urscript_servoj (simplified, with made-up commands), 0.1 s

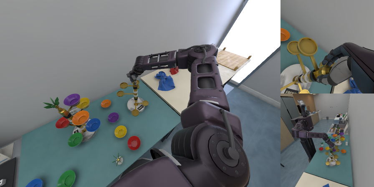R joints 103 60 -121 97 67 -48 54, 548 -297 307, -9 1 -100, 99 -9 -9, 26, tips 12 16 106, 20 53 105, 6 55 106, -8 34 55, -18 33 49. Torso joints 782. Base. Head -35 49. Camera 115 -45 760, 53 -38 -76, -58 -81 0
servoj([1.8013, 1.0482, -2.1045, 1.6906, 1.1780, -0.8329, 0.9343])
rq_move(173)
set_thumb([0.012, 0.016, 0.106])
set_index([0.020, 0.053, 0.105])
set_middle([0.006, 0.055, 0.106])
set_ring([-0.008, 0.034, 0.055])
set_little([-0.018, 0.033, 0.049])
set_torso([0.782])
set_base([0.000, 0.000, 0.0000])
set_head([-0.6196, 0.8602])

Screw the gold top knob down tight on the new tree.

servoj([1.7995, 1.0488, -2.1062, 1.6893, 1.1771, -0.8336, 0.9337])
rq_move(159)
set_thumb([0.003, 0.012, 0.105])
set_index([0.019, 0.054, 0.105])
set_middle([0.005, 0.053, 0.105])
set_little([-0.018, 0.033, 0.050])
set_head([-0.6185, 0.8601])
